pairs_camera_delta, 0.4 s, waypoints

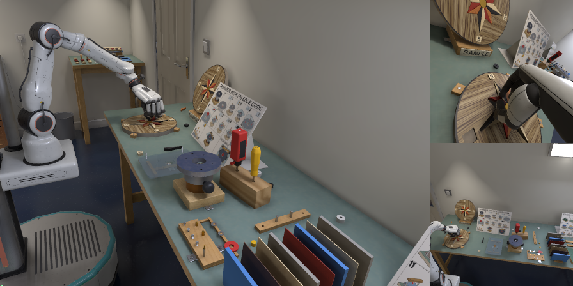R -326 -131 1668, 4 92 40, 90 14 -42, 0, tips 24 50 155, 26 79 157, 9 62 99, -14 58 89, -30 57 80. Base. Camera 1434, 4 -91 -41

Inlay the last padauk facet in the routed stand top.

position x=+0 y=+6 z=-1 rotation rx=+0.0 ry=+0.1 rz=-0.2 thumb thumb_x=+0 thumb_y=+3 thumb_z=-1 index index_x=+0 index_y=-2 index_z=-1 middle middle_x=+0 middle_y=+0 middle_z=+0 ring ring_x=+0 ring_y=+1 ring_z=+0 little little_x=+0 little_y=+0 little_z=+0 | base forward=+0 left=+0 turn_left=+0.0
